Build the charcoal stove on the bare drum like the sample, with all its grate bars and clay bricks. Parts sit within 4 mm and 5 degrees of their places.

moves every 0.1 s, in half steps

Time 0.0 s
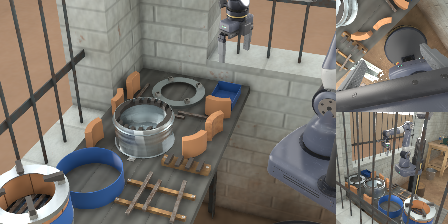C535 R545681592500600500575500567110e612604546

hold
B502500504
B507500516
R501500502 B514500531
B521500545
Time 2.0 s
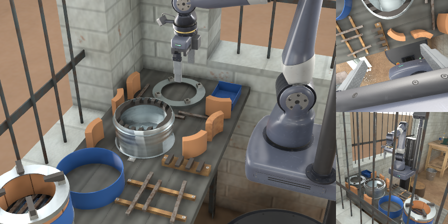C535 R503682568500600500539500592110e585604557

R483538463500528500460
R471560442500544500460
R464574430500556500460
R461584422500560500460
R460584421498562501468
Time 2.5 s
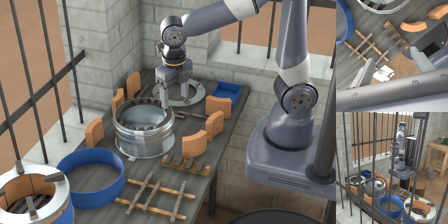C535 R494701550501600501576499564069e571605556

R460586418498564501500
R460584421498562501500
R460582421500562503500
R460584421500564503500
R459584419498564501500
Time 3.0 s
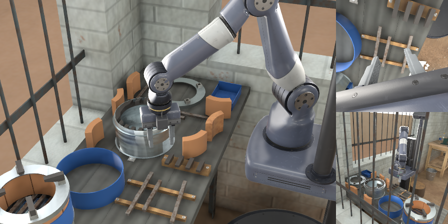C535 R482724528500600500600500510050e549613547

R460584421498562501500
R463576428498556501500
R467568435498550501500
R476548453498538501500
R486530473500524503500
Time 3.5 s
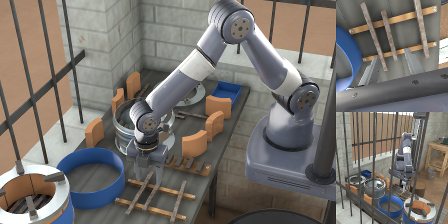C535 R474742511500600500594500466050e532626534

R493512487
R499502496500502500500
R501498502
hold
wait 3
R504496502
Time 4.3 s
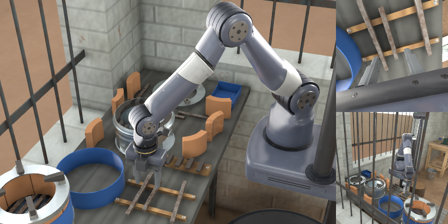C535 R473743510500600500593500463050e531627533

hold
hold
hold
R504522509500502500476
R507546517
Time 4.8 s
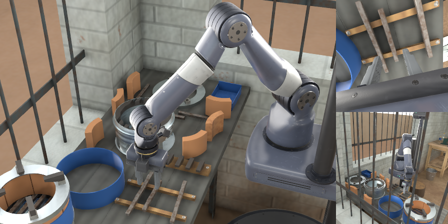C535 R474746511500600500593500463040e530628533

R510562520
R510564517498500501500
R507552510
R502534503
R501516502
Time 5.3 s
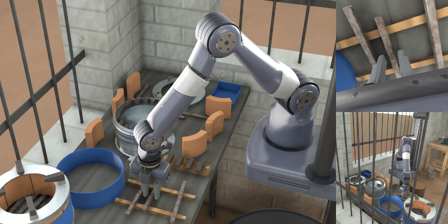C535 R475760514500600500593500463026e524634532

hold
hold
R501498502500500500474
hold
hold
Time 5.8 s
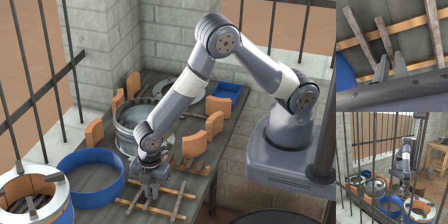C535 R475760514500600500593500463012e523635532

hold
hold
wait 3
R499468506
R497436517
R490412544
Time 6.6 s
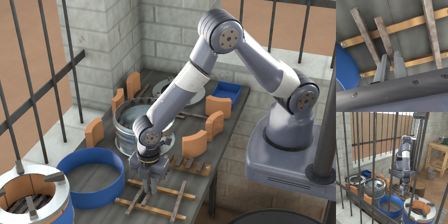C535 R474753515500600500593500463011e526631534

R483402572
R476406594
R471422607
R468438617
R468454622
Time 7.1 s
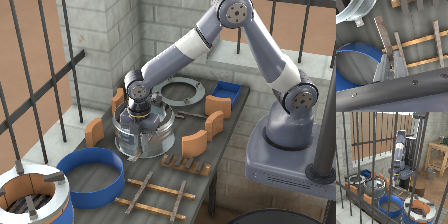C535 R468733538500600499593500463011e534621550

R467472628
R465486632
R466498631
R467506628
R469514621
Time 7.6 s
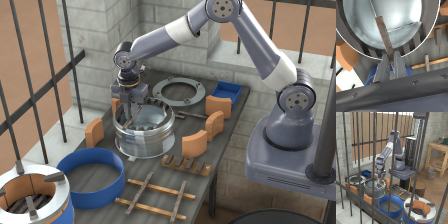C535 R458728576500600499593500463011e529625566

R473518609
R478516582
R488510551
R496504522
hold
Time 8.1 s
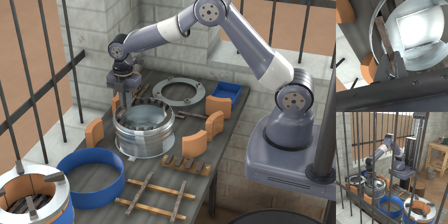C535 R453732596500600500593500463011e524632575

R502498499
hold
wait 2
R502498499
R502498496
hold
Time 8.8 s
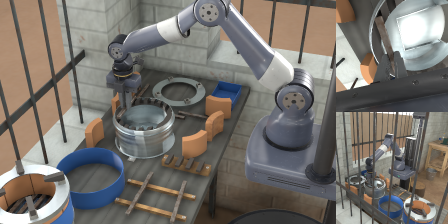C535 R453732595500600500593500463011e523632575

hold
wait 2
R500500500
R500504500
R500506500
R503508500
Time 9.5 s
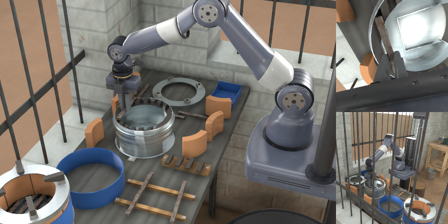C535 R452733595500600500593500463011e523633575

R503508500
R503506500
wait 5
R503496500
hold
hold
R501498502498500501510
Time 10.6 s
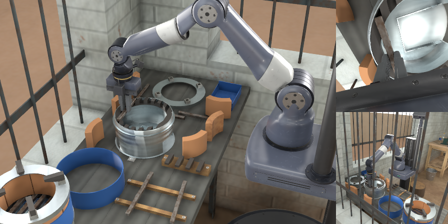C535 R453735595500600500593500463011e522633575

R501498502498500501504
hold
hold
hold
hold
R504484485
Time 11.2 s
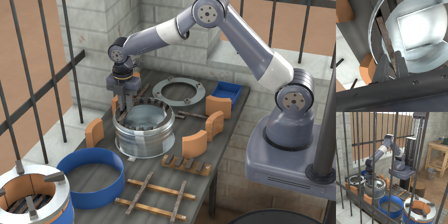C535 R452735595500600499593500463015e522633575

R506470464
R510472426
R513484395502500499535
R514494376
R514498373
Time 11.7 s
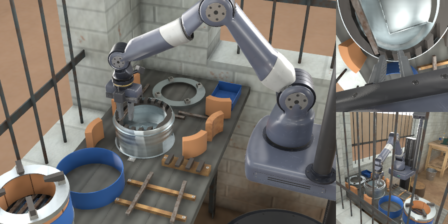C535 R455730573500600500593500463029e526628564

R516500375
R514500376
R514500376
R514500373
R513500375
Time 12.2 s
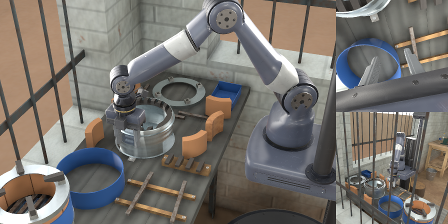C535 R458730538500600500593500463050e528626548

R514502379500500500500
R514502386
R512500400
R509498427
R506498454
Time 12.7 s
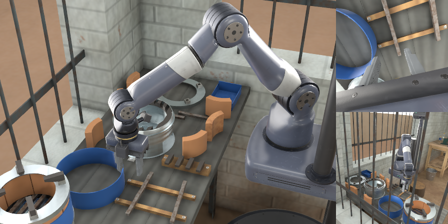C535 R461731510500600501593500463050e528629534

R505498479
hold
R501498502
hold
hold
hold
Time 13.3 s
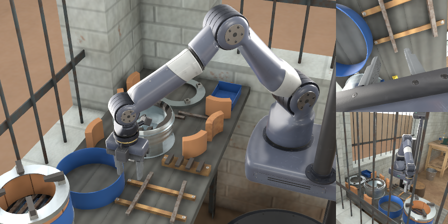C535 R461731507500600500593500463050e528629533

R507522513500500500476
R512548526
R519576540
R522592548
R522592544
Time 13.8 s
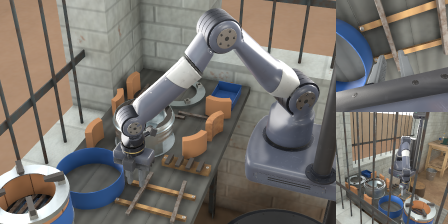C535 R465749516501600500593500463026e524633535

R515578531
R509556516500500503500
R505536506500500503474
R504518502
hold
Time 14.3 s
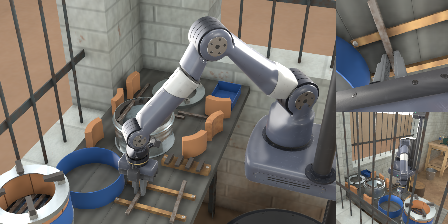C535 R466761519499600500593501463012e519638535

hold
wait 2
R501472504
R501442512
R502414533
R505400558
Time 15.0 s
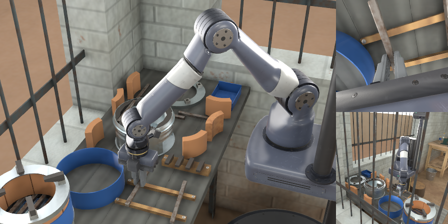C535 R466750522499600500593501463011e524632538

R506400580
R507410591
R508424600
R507436609
R507452616
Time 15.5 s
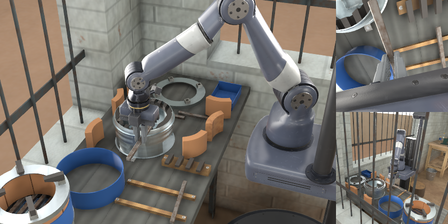C535 R468728547499600500593501463011e536619552

R509468622
R510492623
R509512622
R509524612
R509530597
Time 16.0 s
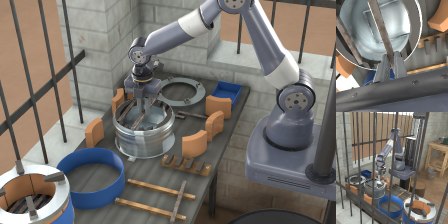C535 R470727580499600500593500463011e538619566

R506530567
R503526538500500500500
R501514514
hold
hold
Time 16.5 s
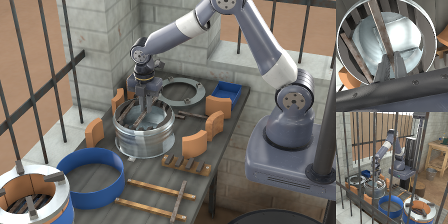C535 R470732590500600500593500463011e535622571

hold
hold
R504498499
R506502498
R504506499
R503510500
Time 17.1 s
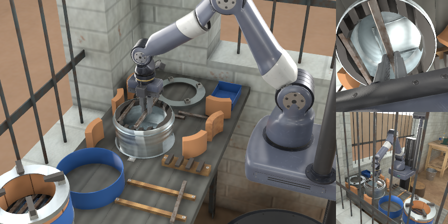C535 R471734589500600500593500463011e534622571

R503510500
R503508500
R503508500
R503510500
R503510500
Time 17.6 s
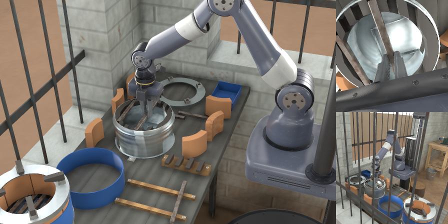C535 R471737589500600500593500463011e533623572

R502506499
hold
hold
hold
R503498500500500500510
R503498500500500500504
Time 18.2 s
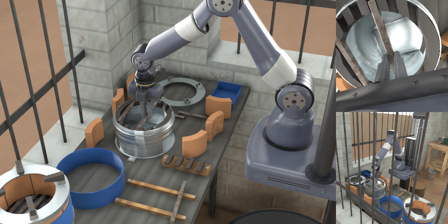C535 R471738589500600500593500463012e532624572

hold
hold
hold
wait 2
R504478492
R508460474
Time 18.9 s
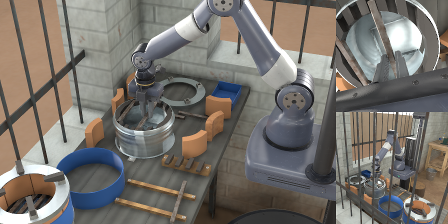C535 R471736589500600500593500463015e533623571

R516458434500498500500
R525466395500496500535
R531476376
R532484371499496498500
R533494368
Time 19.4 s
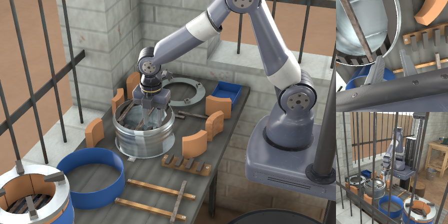C535 R477728561500600500594500465038e542616558

R533500368498496501500
R533506368498496501500
R533512368499496498500
R532516371499496498500
R531518372498496501500
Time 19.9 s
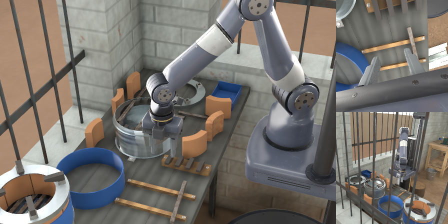C535 R486730525500600501595500469050e545615543

R530520377
R526520390497498500500
R520516419497498500500
R514510448
R505504476
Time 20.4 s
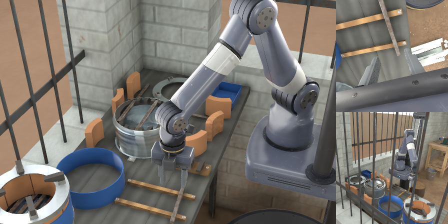C535 R492735500500600500596500471050e545618531

R501500492500498500500
hold
hold
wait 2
R501500504
hold
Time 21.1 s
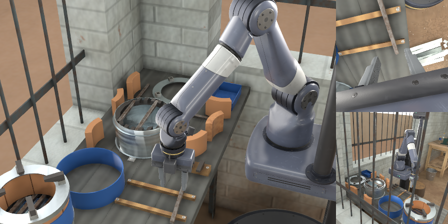C535 R492735498500600500596500471050e545619530

hold
hold
R504518512500500500475
R509542523
R515566534
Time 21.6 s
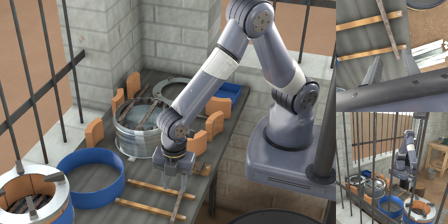C535 R493742502500600500596500471036e543620530

R517580540498498501500
R513578535
R510564525
R508546514
R504530505
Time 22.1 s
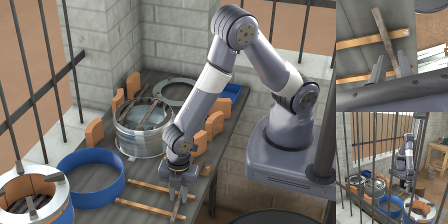C535 R496759508500600499596500472025e533627528

R501514502
R501504502
hold
R501500502500500500474
hold
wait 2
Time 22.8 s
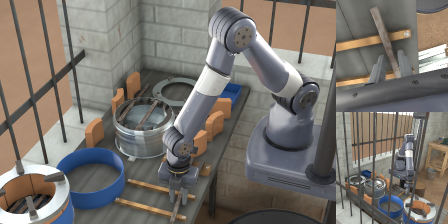C535 R496761508500600500596500472022e532629527

hold
hold
hold
hold
R499472508
R495444521
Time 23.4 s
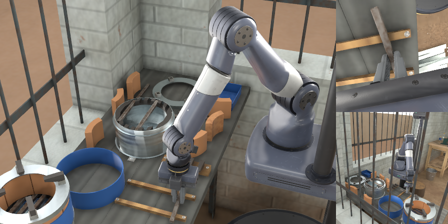C535 R495759509500600500596500472011e533627528

R489424550
R484414576500502500500
R478416595500504500500
R475424602502504499500
R474438610502504499500
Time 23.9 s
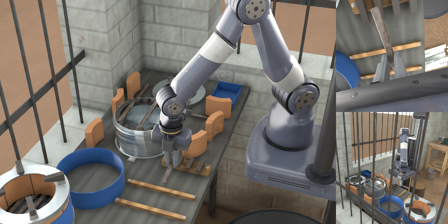C535 R490738529500600499595500470011e544616544

R471450617501504502500
R470466623501504502500
R472480624502504499500
R470492626502506499500
R470500626
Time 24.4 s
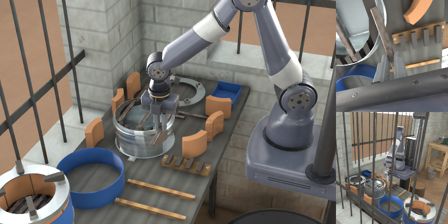C535 R482730562500600499594500466011e544614559

R473508616501504502500
R475512605501504502500
R482510575
R490508547502502499500
R496504522
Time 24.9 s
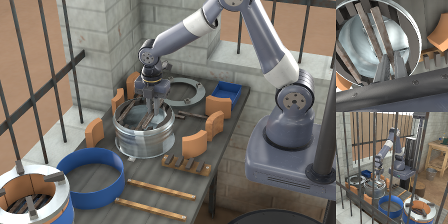C535 R477732586500600500593500463011e538619570

hold
R501498502
hold
hold
R504502499500502503500
R504504499
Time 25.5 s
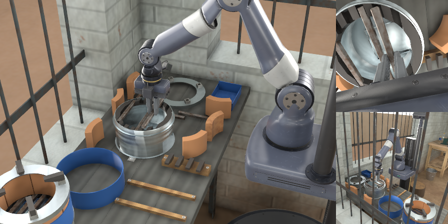C535 R477733587499600500593501462011e538619570

R504506499498500501500
R503510500
R503510500
R503508500
R503508500
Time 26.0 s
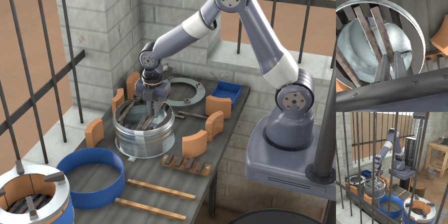C535 R477736587499600499593501463011e537620571

R503510500
R503508500
R501504502
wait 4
R502498499
hold
R503500498
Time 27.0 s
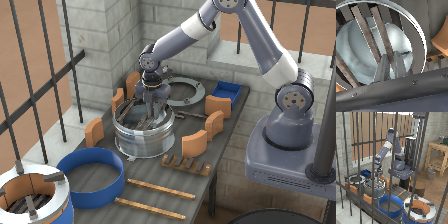C535 R477738587499600500593501463011e536621571

R502500499
hold
hold
R502500499500500500510
R502500499500500500504
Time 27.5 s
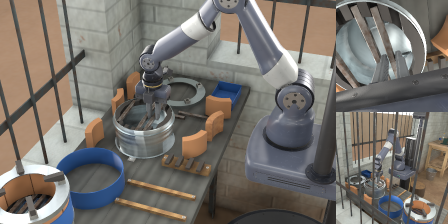C535 R477738587500600500593500463020e536621571

hold
hold
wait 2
R506480505498496501500
R517462510498488501500
R546458526500464500500
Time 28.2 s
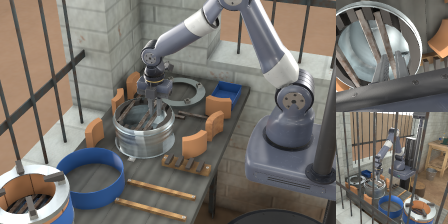C535 R480733588499600499595501470015e539619571

R573468543500438500535
R589480551500426500500
R594492555500420500500
R594504555502418499500
R595512557503418500500
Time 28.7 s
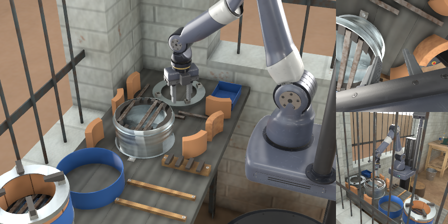C535 R504730603499600499591501540049e554612574

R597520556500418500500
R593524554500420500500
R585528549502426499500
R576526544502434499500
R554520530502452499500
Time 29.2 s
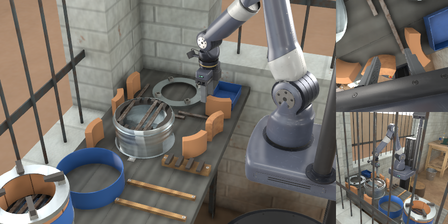C535 R527737616499600499546501589050e562611581

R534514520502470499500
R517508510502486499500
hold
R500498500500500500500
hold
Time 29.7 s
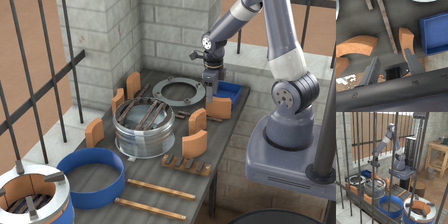C535 R530739618500600500537501593050e563611583

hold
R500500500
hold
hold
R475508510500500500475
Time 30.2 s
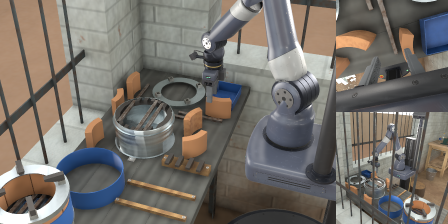C535 R529739618500600500538500593050e563611583

R449520522
R432548529
R429574532
R448586523
R474582512
